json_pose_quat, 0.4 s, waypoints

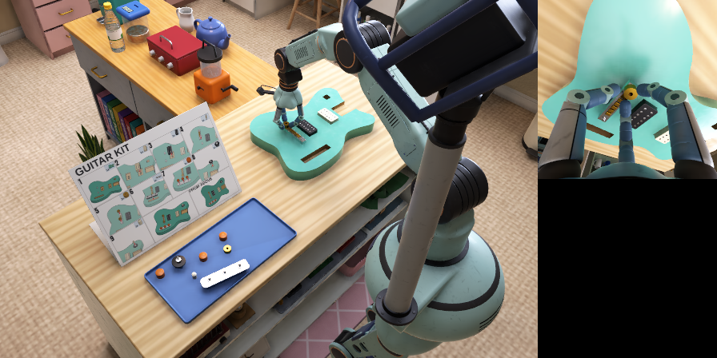R 608 -123 77, 1 0 -100, 8 -100 0, 23, tips 0 -20 146, 19 13 147, -15 5 144. Base. Camera -225 743 1105, 49 -46 -74, -68 -73 1
{"arm": {"position": [0.608, -0.123, 0.077], "rotation": [0.001, -0.999, -0.039, -0.003], "gripper": 0.023, "thumb": [0.000, -0.020, 0.146], "index": [0.019, 0.013, 0.147], "middle": [-0.015, 0.005, 0.144]}, "base": [0.000, 0.000, 0.000]}

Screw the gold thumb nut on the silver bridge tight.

{"arm": {"position": [0.607, -0.123, 0.077], "rotation": [-0.002, -0.885, -0.465, -0.005], "gripper": 0.024, "thumb": [0.000, -0.020, 0.147], "index": [0.018, 0.010, 0.147], "middle": [-0.017, 0.007, 0.145]}}
